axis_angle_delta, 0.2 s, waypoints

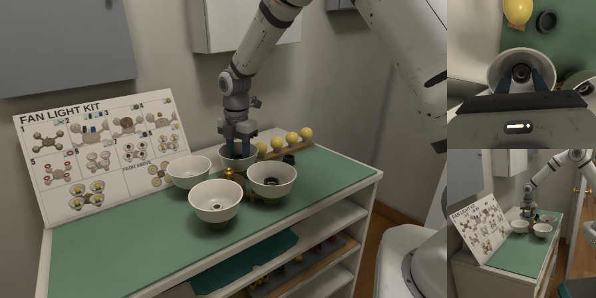R 551 -214 74, 0 0 -100, -98 17 0, 44. Base. Camera 216 378 429, 49 -76 -43, -85 -52 -7

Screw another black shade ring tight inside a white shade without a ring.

position: 0.0 0.1 0.0; rotation: -0.02 -0.13 -0.99 0.2; gripper: 0.4
base: -0.1 0.0 -0.1
